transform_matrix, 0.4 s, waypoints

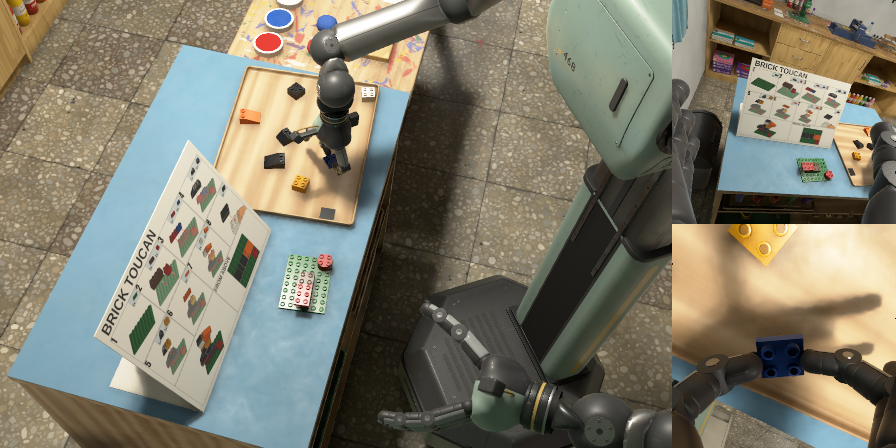R 399 -370 829, 3 0 -100, 14 -99 0, 25, tips 0 -24 129, 23 84 142, 0 19 131, -23 84 143. L 511 287 1266, 70 -67 -25, -61 -74 26, 126, tips 0 76 145, 23 -74 147, 0 -74 147, -23 -74 147. Base. Camera 733 586 2166, -18 -50 -85, -95 32 2
right matrix: 0.990 0.140 0.025 0.399 0.140 -0.990 0.000 -0.370 0.025 0.003 -1.000 0.829; gripper: 0.025; thumb: 0.000 -0.024 0.129; index: 0.023 0.084 0.142; middle: 0.000 0.019 0.131; ring: -0.023 0.084 0.143
left matrix: 0.357 -0.615 0.703 0.511 0.033 -0.744 -0.667 0.287 0.933 0.261 -0.246 1.266; gripper: 0.126; thumb: 0.000 0.076 0.145; index: 0.023 -0.074 0.147; middle: 0.000 -0.074 0.147; ring: -0.023 -0.074 0.147
base: 0.000 0.000 0.000

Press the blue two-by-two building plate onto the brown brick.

right matrix: 0.932 0.305 0.193 0.426 0.299 -0.952 0.060 -0.327 0.203 0.002 -0.979 0.836; gripper: 0.011; thumb: 0.000 -0.022 0.128; index: 0.023 0.088 0.140; middle: 0.000 0.015 0.129; ring: -0.023 0.089 0.139
left matrix: 0.356 -0.615 0.704 0.510 0.033 -0.744 -0.667 0.287 0.934 0.260 -0.245 1.266
